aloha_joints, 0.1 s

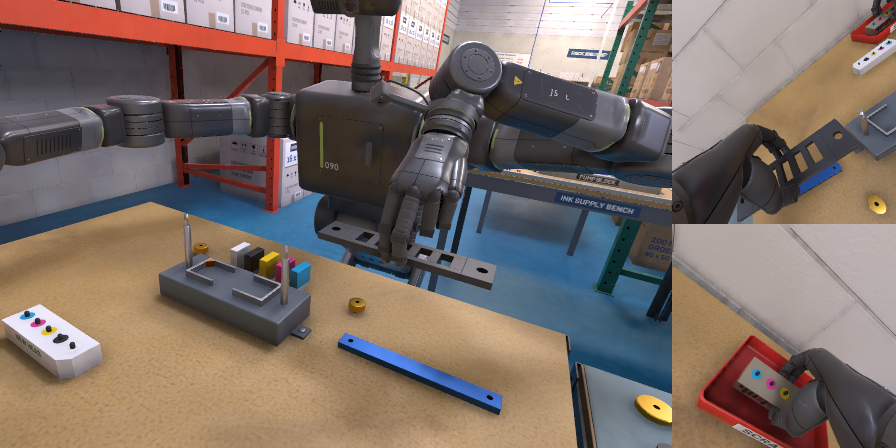R joints 98 27 -90 40 74 -46 21, 791 -296 842, 13 -1 -99, 99 -3 13, 38, tips 15 21 124, 24 74 126, 5 73 125, -10 43 56, -22 42 51. L joints 121 65 -88 127 76 -83 62, 461 236 968, 1 0 -100, -100 1 -1, 44, tips 15 -18 124, 24 -77 125, 7 -77 125, -10 -43 56, -22 -41 51. Torso joints 174. Base. Camera 884 333 1161, -84 -38 -38, -44 89 9
[2.109, 1.129, -1.539, 2.219, 1.333, -1.455, 1.090, 0.46, 0.015, -0.018, 0.124, 0.024, -0.077, 0.125, 0.007, -0.077, 0.125, -0.010, -0.043, 0.056, -0.022, -0.041, 0.051, 1.712, 0.473, -1.567, 0.703, 1.295, -0.798, 0.371, 0.40, 0.015, 0.021, 0.124, 0.024, 0.074, 0.126, 0.005, 0.073, 0.125, -0.010, 0.043, 0.056, -0.022, 0.042, 0.051, 0.174, 0.000, 0.000, 0.000]

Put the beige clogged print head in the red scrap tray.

[2.109, 1.129, -1.538, 2.220, 1.334, -1.455, 1.090, 0.30, 0.018, -0.052, 0.114, 0.022, -0.058, 0.121, 0.006, -0.061, 0.121, -0.011, -0.043, 0.056, -0.021, -0.041, 0.051, 1.694, 0.472, -1.568, 0.703, 1.278, -0.778, 0.388, 0.24, 0.018, 0.047, 0.117, 0.023, 0.062, 0.123, 0.005, 0.062, 0.121, -0.011, 0.043, 0.056, -0.021, 0.041, 0.051, 0.174, 0.000, 0.000, 0.000]
